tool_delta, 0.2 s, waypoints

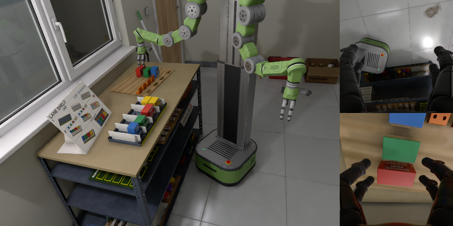R -310 831 2033, 0 100 0, -28 0 -96, 88, tips 19 -52 147, 18 52 147, -18 52 147, -18 -52 147. L 556 814 1129, 0 100 0, -50 0 -87, 126, tips 18 74 147, 18 -74 147, -18 -74 147, -18 74 147. Base. Camera 957, -6 56 83, 99 10 0

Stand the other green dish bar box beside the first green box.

R499499501500500500501t499500500i500500500m500500500r500500500 L499499499500500501500 B617548412
